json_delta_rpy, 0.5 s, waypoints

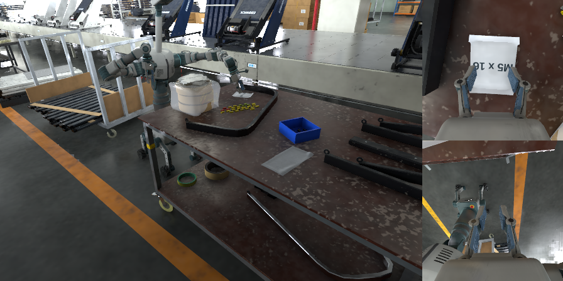R 417 -304 979, 0 0 -100, -1 -100 0, 28. L 764 247 841, 37 18 -91, 44 -90 0, 65. Base. Camera 2102 -1219 1522, -66 57 -49, 67 74 -5

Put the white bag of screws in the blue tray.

{"right": {"position": {"x": -0.4, "y": -0.1, "z": -0.4}}, "left": {"position": {"x": -0.4, "y": -0.6, "z": -5.8}, "rotation": {"roll": -0.1, "pitch": 0.1, "yaw": 0.0}}, "base": {"forward": 0.0, "left": -0.2, "turn_left": 0.0}}
